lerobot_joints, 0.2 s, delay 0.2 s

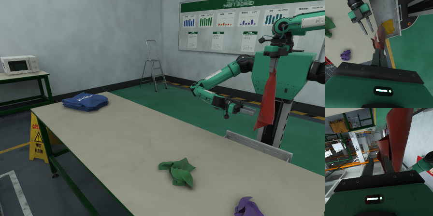R joints 47 41 -62 107 135 -38 -75, 518 3 1051, -5 100 -7, -100 -5 0, 32. L joints 140 21 -112 103 135 -82 129, 469 41 1285, -1 1 -100, -87 49 1, 2. Torso joints 686. Base. Camera 1563 296 1459, -67 -64 -37, -69 72 0
{"right_j1.pos": 47.3, "right_j2.pos": 41.2, "right_j3.pos": -61.9, "right_j4.pos": 106.9, "right_j5.pos": 135.3, "right_j6.pos": -38.1, "right_j7.pos": -75.0, "right_grip.pos": 29, "left_j1.pos": 140.3, "left_j2.pos": 21.4, "left_j3.pos": -112.1, "left_j4.pos": 102.8, "left_j5.pos": 135.4, "left_j6.pos": -82.5, "left_j7.pos": 129.3, "left_grip.pos": 2, "t1.pos": 686.3, "forward.pos": 0.0, "left.pos": 0.0, "turn_left.pos": 0.0}

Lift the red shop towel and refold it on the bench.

{"right_j1.pos": 49.1, "right_j2.pos": 37.6, "right_j3.pos": -65.0, "right_j4.pos": 106.3, "right_j5.pos": 132.9, "right_j6.pos": -34.5, "right_j7.pos": -73.1, "right_grip.pos": 27, "left_j1.pos": 140.3, "left_j2.pos": 21.3, "left_j3.pos": -112.1, "left_j4.pos": 102.8, "left_j5.pos": 135.4, "left_j6.pos": -82.5, "left_j7.pos": 129.4, "left_grip.pos": 0, "t1.pos": 686.0, "forward.pos": 0.0, "left.pos": 0.0, "turn_left.pos": 0.0}
